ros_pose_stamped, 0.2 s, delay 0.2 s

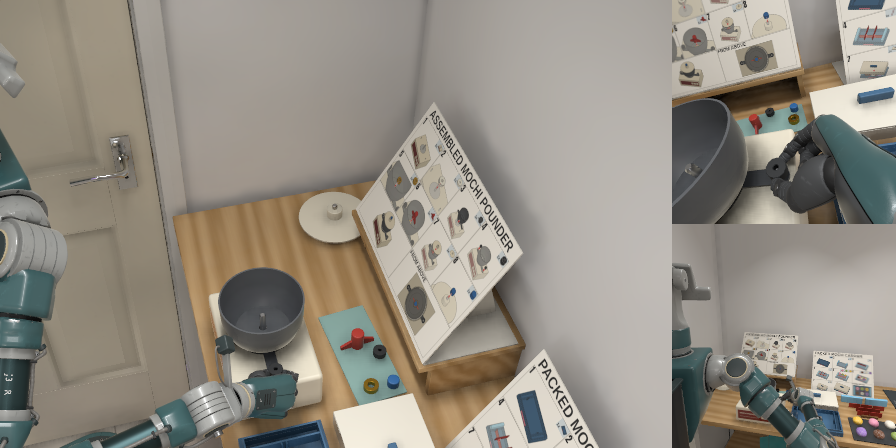R 386 -343 117, 37 67 -64, 84 -54 -8, 9, tips 13 31 124, 15 65 125, 7 45 63, -10 42 56, -22 42 51. Base. Camera -42 -1171 1449, 39 59 -71, 85 -53 3
pose: {position: {x: 0.3863, y: -0.3433, z: 0.1169}, orientation: {x: -0.804, y: -0.419, z: -0.352, w: 0.232}}
gripper: {position: 0.0086}
thumb: {thumb_x: 0.0127, thumb_y: 0.0312, thumb_z: 0.1236}
index: {index_x: 0.0150, index_y: 0.0645, index_z: 0.1252}
middle: {middle_x: 0.0068, middle_y: 0.0449, middle_z: 0.0630}
ring: {ring_x: -0.0104, ring_y: 0.0416, ring_z: 0.0561}
little: {little_x: -0.0219, little_y: 0.0417, little_z: 0.0506}
base: {forward: 0.0000, left: 0.0000, turn_left: 0.000}

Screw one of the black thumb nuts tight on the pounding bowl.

pose: {position: {x: 0.3862, y: -0.3411, z: 0.1163}, orientation: {x: -0.853, y: -0.306, z: -0.381, w: 0.181}}
gripper: {position: 0.0000}
thumb: {thumb_x: 0.0215, thumb_y: 0.0646, thumb_z: 0.1084}
index: {index_x: 0.0210, index_y: 0.0315, index_z: 0.1092}
middle: {middle_x: 0.0067, middle_y: 0.0450, middle_z: 0.0629}
ring: {ring_x: -0.0102, ring_y: 0.0435, ring_z: 0.0552}
little: {little_x: -0.0215, little_y: 0.0417, little_z: 0.0504}
base: {forward: 0.0001, left: 0.0001, turn_left: 0.000}
